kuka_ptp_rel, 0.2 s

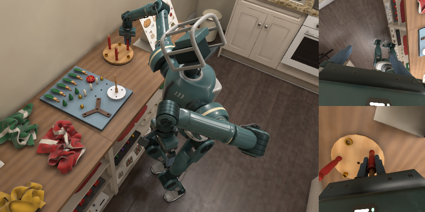R joints 40 123 -92 78 -48 56 57, 73 -724 90, 0 0 -100, -90 43 0, 19. L joints -5 133 38 98 -41 106 -147, 333 304 448, 0 0 -100, 0 -100 0, 110. Torso joints 425. Base. Camera 581 668 1232, -32 -54 -78, -90 43 8

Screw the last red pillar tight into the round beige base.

R: PTP_REL {A1 -0.21, A2 0.12, A3 0.25, A4 0.08, A5 0.07, A6 0.45, A7 0.24}
R: GRIP(0.1)
L: PTP_REL {A1 0.02, A2 -0.10, A3 -0.04, A4 0.01, A5 -0.06, A6 0.02, A7 -0.05}
